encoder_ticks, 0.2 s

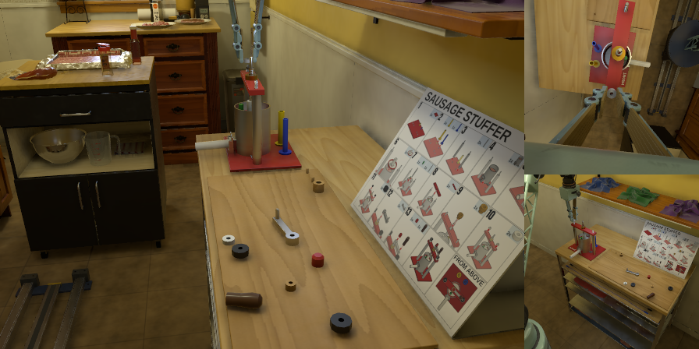R joints -27 41 74 0 64 -63, 835 416 1136, 0 0 -100, -100 0 0, 22. Torso joints 147. Base. Camera 656 -946 1378, 14 90 -41, 99 -16 -1
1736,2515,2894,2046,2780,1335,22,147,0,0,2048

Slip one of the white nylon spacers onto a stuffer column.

1735,2516,2898,2046,2776,1335,19,147,0,0,2048
